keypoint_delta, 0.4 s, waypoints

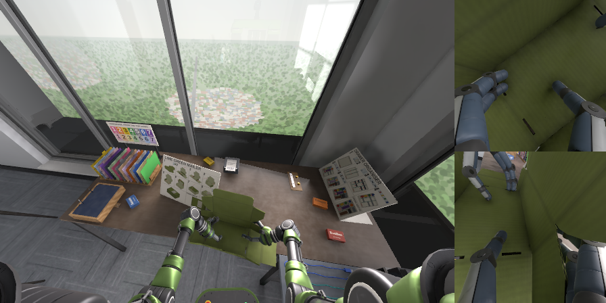R 122 933 340, -77 39 50, 38 -35 86, 64, tips 0 -50 153, 12 41 146, -12 23 147. L -65 952 336, 37 88 29, 53 6 -84, 72, tips 0 45 145, 12 -44 147, -12 -44 146. Base. Camera 974, 0 69 73, 100 0 0

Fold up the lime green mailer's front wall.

R497499481498500498505501506t500499500i500500500m500499500 L498508474500502496495500503t500500501i500500500m500500501 B500500500
